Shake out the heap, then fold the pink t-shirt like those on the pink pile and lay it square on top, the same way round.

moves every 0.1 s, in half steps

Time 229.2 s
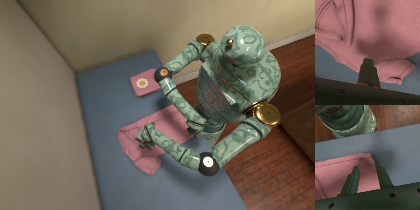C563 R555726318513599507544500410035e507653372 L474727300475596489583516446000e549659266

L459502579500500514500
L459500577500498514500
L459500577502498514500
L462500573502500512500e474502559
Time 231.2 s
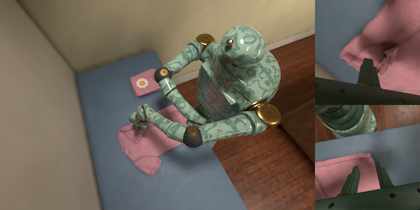C563 R555726318513599507544500410035e507653372 L460729328461591489580528447000e536654292

L501518518
L503522516
L506522510
L508524506
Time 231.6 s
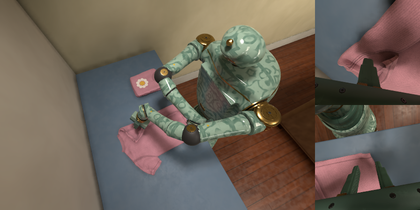C563 R555726318513599507544500410035e507653372 L461733331461591489580528447000e536657295

L510524500e504520494
L512520496
L516514491
L520506489
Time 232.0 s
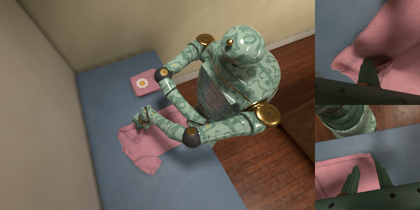C563 R555726318513599507544500410035e507653372 L464737329461591489580528447000e537660293

L525502485
L527500483
L527500481
L525500481
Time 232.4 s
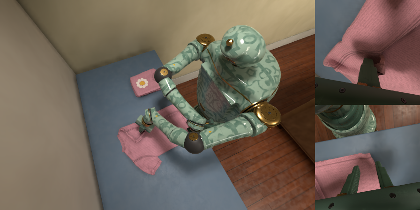C563 R555726318513599507544500410035e507653372 L469738326461591489580528447000e538658287

L525500483
L527500483
L527500483
L527502483
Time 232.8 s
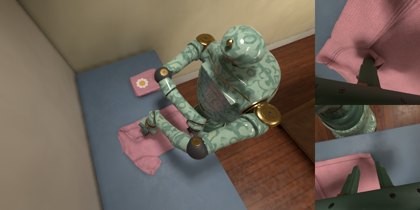C563 R555726318513599507544500410035e507653372 L474738322461591489580528447000e540656281

L525502483
L523500485
L521496485
L521492485
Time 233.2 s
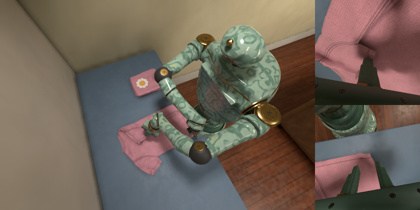C563 R555726318513599507544500410035e507653372 L479738319461591489580528447000e542655276

L519488485
L516484487
L512486488
L508488492
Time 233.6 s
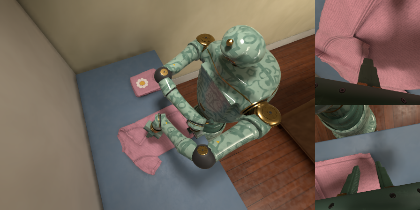C563 R555726318513599507544500410035e507653372 L482735316461591489580528447000e544653272

L504492494
hold
hold
L502490490500500498532e502486496
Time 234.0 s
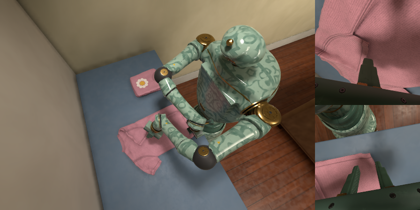C563 R555726318513599507544500410035e507653372 L482734315461591489580528447000e545652271

L505480478500500494500
L505470462498500490500
L508466448498500488500
L510464438497502484500
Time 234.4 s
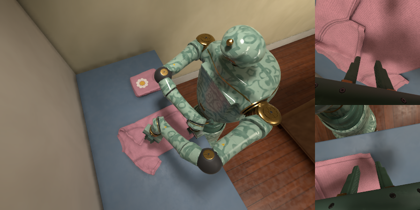C563 R555726318513599507544500410035e507653372 L483728306467594488582522447032e547647267

L512468432497502482500
L514474430497500482500
L518482431497500484500
L520492431499502484500
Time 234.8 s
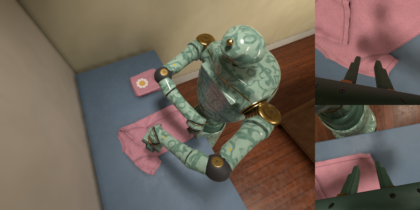C563 R555726318513599507544500410035e507653372 L486724292479597486583510445032e552644261

L522498431500502486500
L524506429502500488500
L524510429502500488500
L522516433502500490500
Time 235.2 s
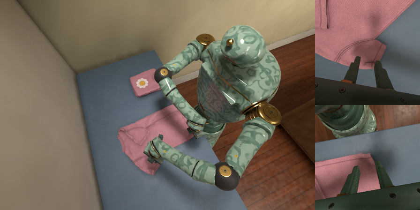C563 R555726318513599507544500410035e507653372 L491725277487598488583504445032e558645254

L520518441500500490500
L516518452500500492500
L511512466
L507508482500500498500
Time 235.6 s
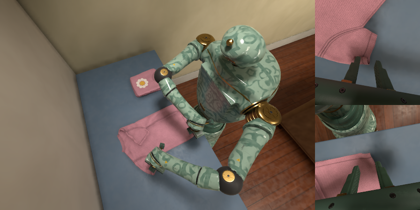C563 R555726318513599507544500410035e507653372 L494729268492599489583501445032e562648251

hold
hold
hold
R502510498 L502506500
